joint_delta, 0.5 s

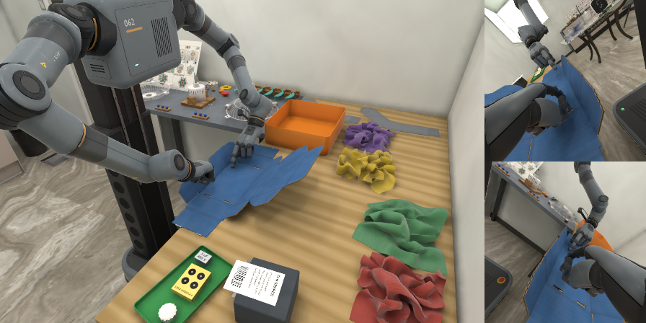R joints 55 69 -116 116 10 7 29, 331 -102 44, 1 17 -99, 3 98 17, 0, tips 35 77 94, 29 110 121, 6 41 65, -13 38 59. L joints 4 59 -46 115 84 -43 -63, 349 142 7, 0 -14 -99, -4 99 -14, 0, tips 35 -77 95, 29 -109 120, 6 -40 65, -13 -38 59. Torso joints 772. Base. Camera 828 -689 639, -42 72 -55, 88 48 -4

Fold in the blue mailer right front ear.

R577659403628455491518500t500500500i500500500m500500500r500500501 L568456494447494462526500t500500500i500500500m500500500r500500500 B500500500
